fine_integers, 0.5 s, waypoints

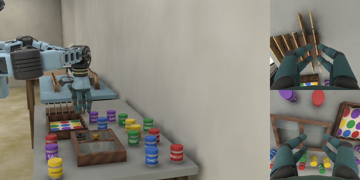R 382 -290 160, 0 0 -100, 0 100 0, 41, tips 19 -29 131, 19 29 131, -19 29 131, -19 -29 131. L 523 305 98, 0 0 -100, 95 -32 0, 12, tips 19 14 131, 19 -14 131, -19 -14 131, -19 14 131. Base. Camera 25 -1636 502, 39 90 -19, 91 -40 -1
38159,-29024,16035,-8,31394,20,4141,1857,-2889,13110,1857,2872,13114,-1857,2872,13114,-1857,-2872,13114,52318,30479,9805,-25471,-18378,64,1176,1857,1424,13100,1857,-1371,13074,-1857,-1371,13074,-1857,1363,13071,0,0,0

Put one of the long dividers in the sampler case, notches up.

38170,-29032,16031,-9,31397,21,4158,1857,-2913,13113,1857,2879,13141,-1857,2880,13141,-1857,-2880,13141,52301,30891,6724,-23780,-20588,-31,1316,1857,1426,13112,1857,-1490,13116,-1857,-1490,13116,-1857,1472,13113,4,-3,0
